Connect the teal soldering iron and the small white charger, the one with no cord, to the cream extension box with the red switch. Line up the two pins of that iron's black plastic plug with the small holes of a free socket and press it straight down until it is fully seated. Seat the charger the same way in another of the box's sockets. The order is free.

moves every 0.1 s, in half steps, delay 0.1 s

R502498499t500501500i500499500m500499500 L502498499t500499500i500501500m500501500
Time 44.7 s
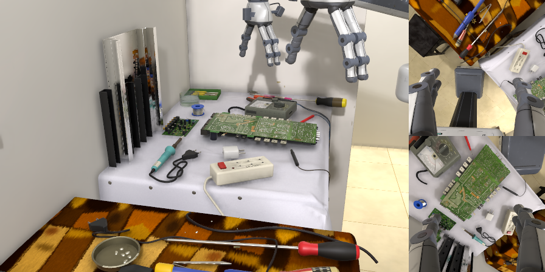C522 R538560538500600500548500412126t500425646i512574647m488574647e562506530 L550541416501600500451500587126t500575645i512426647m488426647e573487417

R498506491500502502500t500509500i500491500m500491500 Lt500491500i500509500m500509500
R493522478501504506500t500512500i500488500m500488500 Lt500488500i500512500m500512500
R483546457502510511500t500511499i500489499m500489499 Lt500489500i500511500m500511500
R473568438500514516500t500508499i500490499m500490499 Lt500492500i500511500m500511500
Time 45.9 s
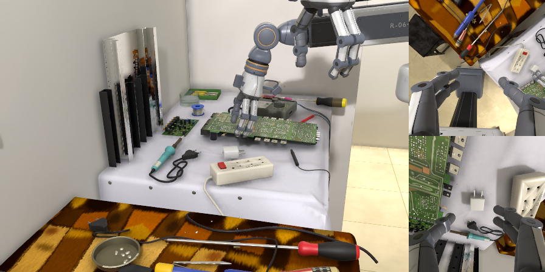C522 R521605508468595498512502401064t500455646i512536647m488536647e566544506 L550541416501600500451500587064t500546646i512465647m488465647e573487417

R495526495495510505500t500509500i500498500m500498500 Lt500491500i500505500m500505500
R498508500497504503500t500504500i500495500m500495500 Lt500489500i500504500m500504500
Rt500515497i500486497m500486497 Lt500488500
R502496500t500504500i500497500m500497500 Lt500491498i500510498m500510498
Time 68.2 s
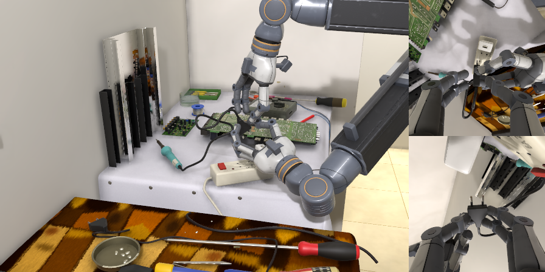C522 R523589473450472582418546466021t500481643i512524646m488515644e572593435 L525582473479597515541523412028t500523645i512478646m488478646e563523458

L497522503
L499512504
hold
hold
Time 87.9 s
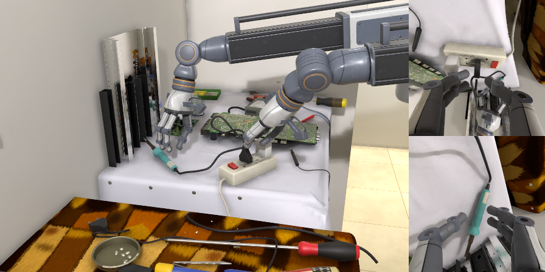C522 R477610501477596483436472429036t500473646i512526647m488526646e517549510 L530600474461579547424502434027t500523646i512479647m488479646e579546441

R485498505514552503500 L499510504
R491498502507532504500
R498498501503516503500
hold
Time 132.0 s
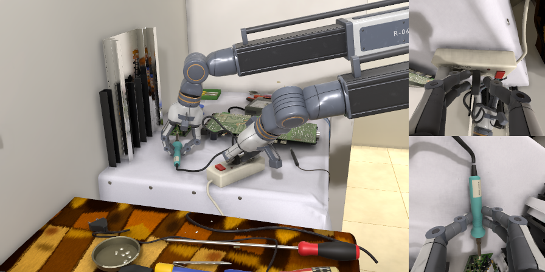C522 R480618509474596512403475495013t500485644i512515646m488516646e521555501 L520610476463570560417504444021t500520645i512481646m488481646e567561436

L516476485t500503500i500497500m500497500
L523466479498498500500
L530460478t500504500i500496500m500496500
L535458482498498500500t500504500i500496500m500496500
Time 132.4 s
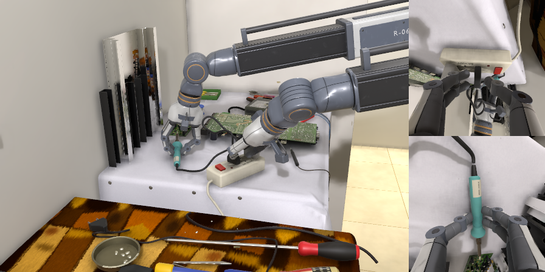C522 R480618509474596512403475495013t500485644i512515646m488516646e521555501 L524604472462571559418503443027t500523645i512478647m488479646e572555434

L539460491498496501500t500504500i500496500m500496500
L542466504498496501500t500504500i500496500m500496500
L543476516496496499500m500497500
L534492531496496499500
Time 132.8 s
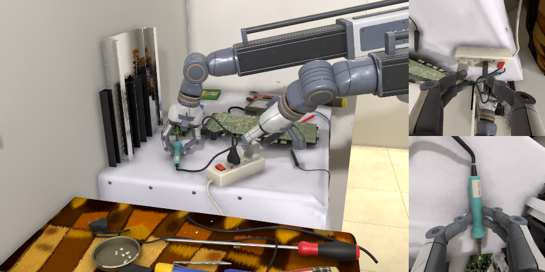C522 R480618509474596512403475495013t500485644i512515645m488516646e521555501 L533598472460573556420502440036t500528645i512474647m488474647e581549435

L521510542
L506524543498498500500
L495532540498498500500
L488534534498498501500
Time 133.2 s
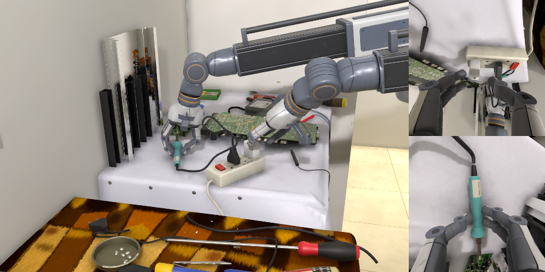C522 R480618509474596512403475495013t500485644i512515646m488516646e521555501 L534603481459574554421501439038t500528645i512473647m488473647e583552444

L485530527498498501500
L490522518
L495514511
L499504506
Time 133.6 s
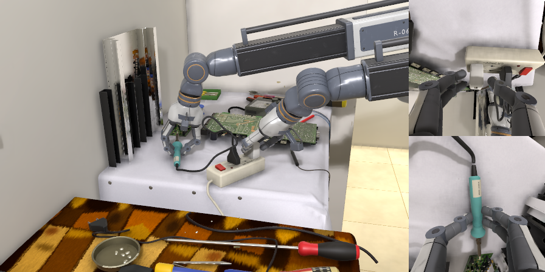C522 R480618509474596512403475495013t500485644i512515646m488516646e521555501 L531608485459574553421500438038t500528645i512473647m488473647e581557448

hold
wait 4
Rt500515493i500489496m500489497 Lt500496500i500504500m500504500
Lt500488500i500512500m500512500
Lt500488500i500512500m500512500
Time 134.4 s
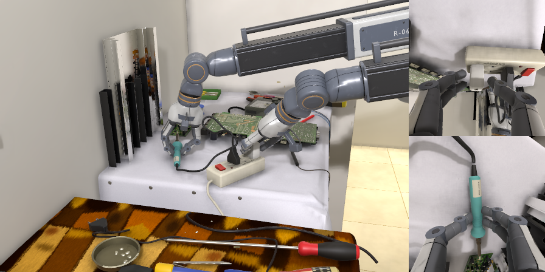C522 R480618509474596512403475495013t500485644i512515646m488516646e521555501 L531608486459574553421500438036t500527645i512474647m488474647e580557448

Lt500497499i500503499m500503499
Lt500487494i500510496m500510496
Rt500514494i500489496m500490496 Lt500474486i500520491m500520491
Lt500467481i500526488m500526488
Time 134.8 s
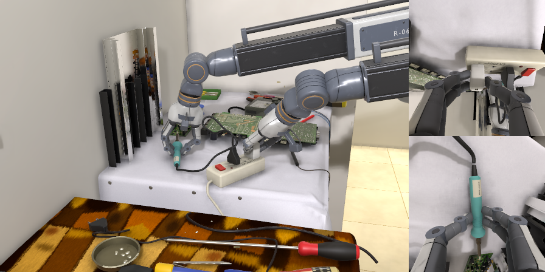C522 R480618509474596512403475495013t500485644i512515646m488516646e521555501 L531609486459574553421500438018t500518644i512482646m488482646e580557448

hold
L502492499i500526488m500526488
hold
L502492499
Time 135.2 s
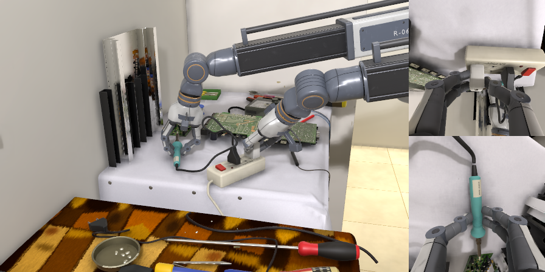C522 R480618509474596512403475495013t500485644i512515646m488516646e521555501 L531608486459574553421500438017t500517644i512483646m488483646e580557448

hold
L504494501
hold
hold
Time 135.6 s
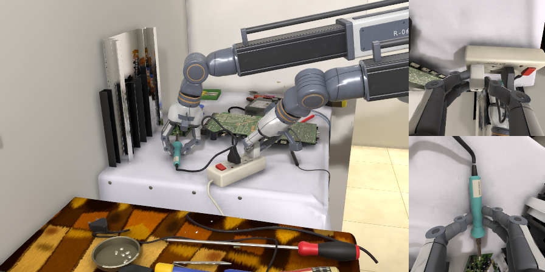C522 R480618509474596512403475495013t500485644i512515646m488516646e521555501 L531608486459574553421500438017t500517644i512483646m488483646e580556449

hold
Rt500507497i500495498m500495498 L502498499
Rt500499500i500499500m500499500 L502500499
Rt500498500i500501500m500501500 L502500499
R502494499t500498500i500503500m500503500 L502500499t500476488i500520492m500520492
Rt500497500i500504500m500504500 Lt500491497i500507498m500507498
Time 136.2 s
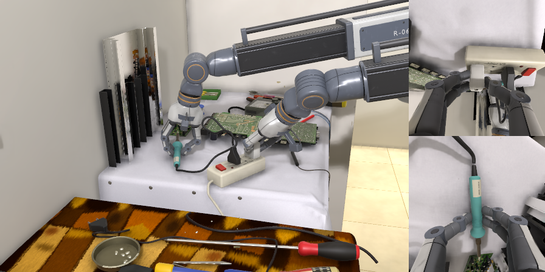C522 R480618509474596512403475495016t500483645i512516646m488517646e521555501 L531608486459574553421500438017t500517644i512483646m488483646e580557448

Rt500492500i500508500m500508500 Lt500501500i500499500m500499500
R502496500 Lt500502500i500498500m500498500
Rt500494501 Lt500503500i500497500m500497500
Ri500503501m500502501 Lt500503500i500496500m500496500
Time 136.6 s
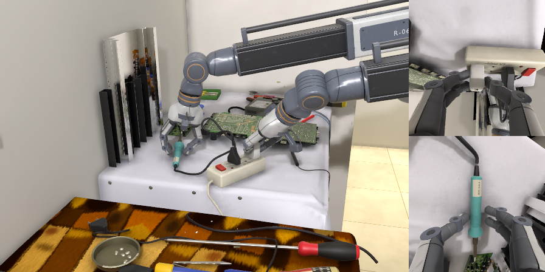C522 R480618509474596512403475495029t500476645i512523646m488524646e521555501 L531609486459574553421500438022t500520644i512481646m488481646e580557448

Lt500507500i500494500m500494500
Rt500499500i500501500
Lt500504500i500496500m500496500
Lt500502501
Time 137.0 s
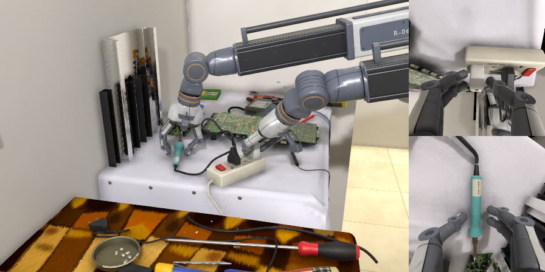C522 R480618509474596512403475495035t500474646i512526647m488526647e521555501 L531609486459574553421500438033t500526645i512475646m488475646e580557448

R502492499
R502476500
R502456500t500496500i500504500m500504500 L502496499
R509428498500488502500t500490500i500510500m500510500 L509494490
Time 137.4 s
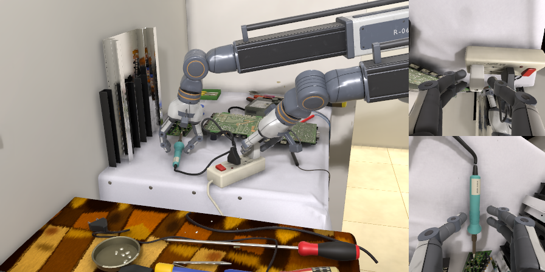C522 R480613510474596512403475495037t500472645i512527646m488526647e521551501 L531609486459574553421500438038t500528645i512473646m488473646e581557448

R521408490499472504500 L517494479498500500500
R537404482501458504500 L523492471491502494500
R549410475501446506500 L525494465485506486500
R561420467503440507500 L521496462480508481500
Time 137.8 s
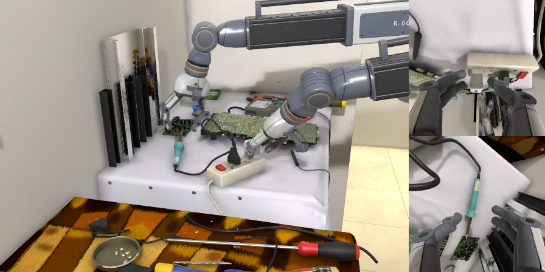C522 R485596507470595505408472472054t500464645i512535646m488535647e528539502 L535608481462578550421500439038t500528645i512473646m488473646e582555446

R568432463504436507500 L519500463478510480500
R575450460512432509500 L516502465476510480500
R579466461521430509500 L516506465474510480500
R581482463526428510500 L514508466476508480500
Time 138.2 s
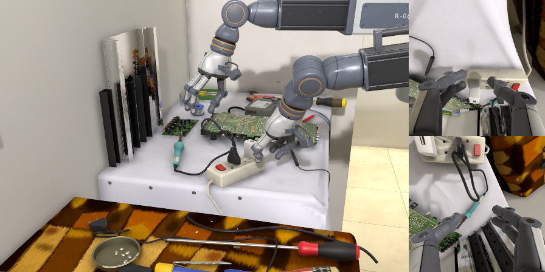C522 R502583497463593495440472425054t500463645i512535646m488535647e550527499 L539609472480591536416503446038t500528645i512473646m488473646e576549445

R579494471530424511500 L509510469480508481500
R576508481530422511500 L507508477485506486500
R573520486526420510500 L506504485490504491500
R564532490514418510500 L504502493
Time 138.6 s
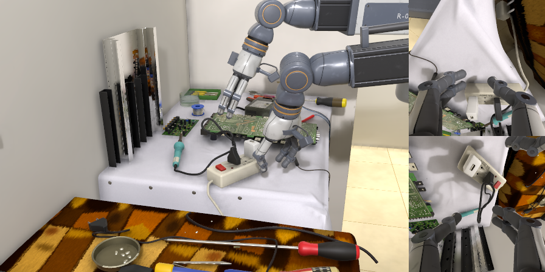C522 R517584493459591494486487402054t500463645i512535646m488535647e565528496 L541612466490596526414505449038t500528645i512473646m488473646e572548446

R553542494504418507500
R535546492504420507500
R520542486508426508500
R511530486511444507500
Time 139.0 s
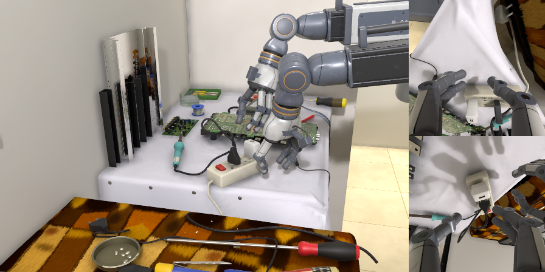C522 R526593490462589475544494411054t500463645i512535646m488535647e575536503 L541612466491596525414506449038t500528645i512473646m488473646e571549446

R509518490509466504500
R505506495506484501500
hold
hold
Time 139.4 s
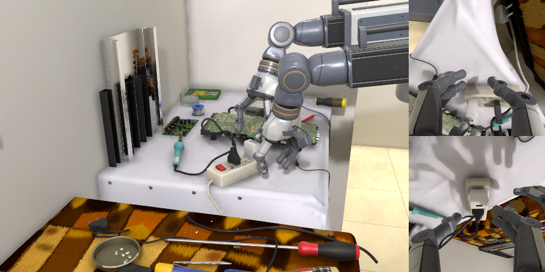C522 R527597489466590472563500423054t500463645i512535646m488535647e574540503 L541612466491596525414506449038t500528645i512473646m488473646e571549446

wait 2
R499506496
R496516491
R491522488499502498500
R487524487497502497500
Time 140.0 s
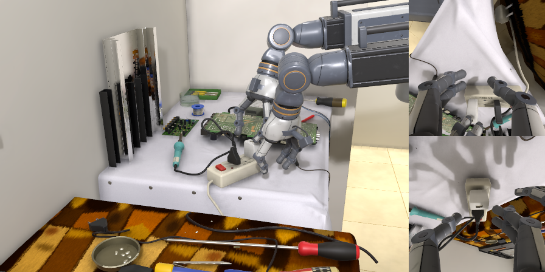C522 R527599488466590472563500423054t500463645i512535646m488535647e573541503 L541612466491596525414506449038t500528645i512473646m488473646e571549446

R483526484
R483526484498502500500
R481522483498502500500
R480520481498502500500
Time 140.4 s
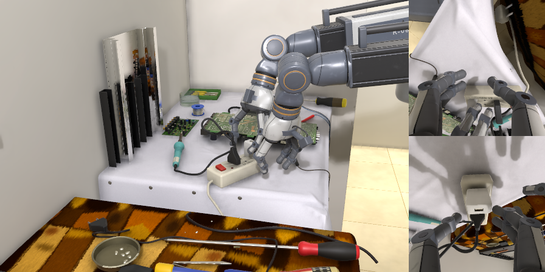C522 R523605485467590471562497422054t500463645i512535646m488535647e569546501 L541612466491596525414506449038t500528645i512473646m488473646e571549446

R478512480
R480506481498500500500
R485502486
R490500491
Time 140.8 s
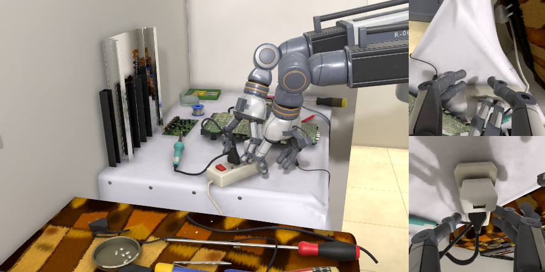C522 R518609480468590470562496421054t500463645i512535646m488535647e562550498 L541612466491596525414506449038t500528645i512473646m488473646e571549446

hold
hold
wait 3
Rt500508500i500492500m500491500
Rt500512500i500488500m500488500
